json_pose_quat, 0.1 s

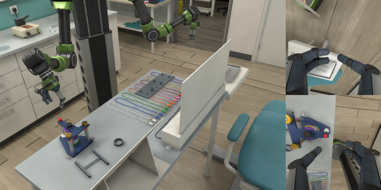R 452 -466 215, -9 -3 -100, -86 -50 9, 59, tips 0 -39 145, 12 38 146, -12 37 146. L 163 709 181, 0 0 -100, -60 80 -1, 17, tips 0 18 130, 12 -17 131, -12 -16 130. Base. Camera 1532 -634 909, -71 44 -55, 55 84 -3
{"right": {"position": [0.452, -0.466, 0.215], "rotation": [0.036, 0.866, -0.497, -0.029], "gripper": 0.059, "thumb": [0.000, -0.039, 0.145], "index": [0.012, 0.038, 0.146], "middle": [-0.012, 0.037, 0.146]}, "left": {"position": [0.163, 0.709, 0.181], "rotation": [0.001, -0.315, 0.949, -0.002], "gripper": 0.017, "thumb": [0.000, 0.018, 0.130], "index": [0.012, -0.017, 0.131], "middle": [-0.012, -0.016, 0.130]}, "base": [0.000, 0.000, 0.000]}

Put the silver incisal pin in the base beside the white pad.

{"done": true}
